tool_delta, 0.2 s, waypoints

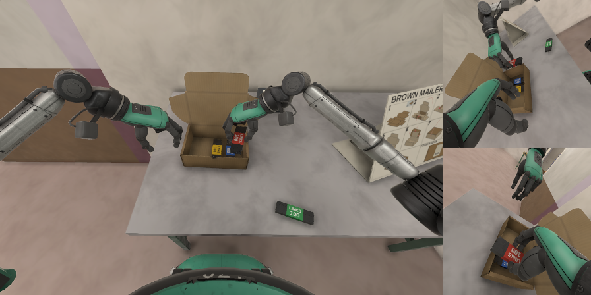R 55 391 355, -5 100 0, -98 -5 20, 31, tips 16 23 124, 24 69 125, 6 69 125, -10 43 56, -22 42 51. L -164 357 296, 0 100 0, -94 0 -34, 53, tips 15 -13 124, 23 -80 125, 7 -81 125, -10 -41 66, -22 -40 59. Base. Head 0 46. Camera 1320, 0 78 62, 100 0 0

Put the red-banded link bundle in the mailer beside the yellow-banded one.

R486549517497500494485t503533488i498484495m500484494r500500500l501499501 L500500500500500500495t500498500i500503500m500503500r500500500l500500500 B500500500
